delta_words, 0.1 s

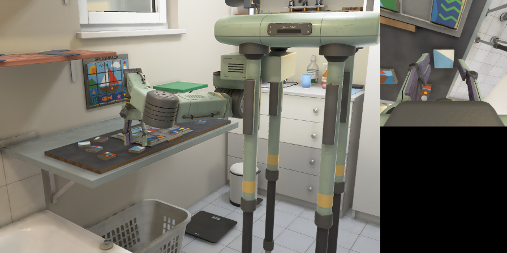R -216 434 1390, 0 100 0, 92 0 -40, 59. Base. Camera 490, 0 26 96, 100 2 0

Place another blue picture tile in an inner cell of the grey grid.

R right 1 down 6 away 1 tipaway 0 B500500500
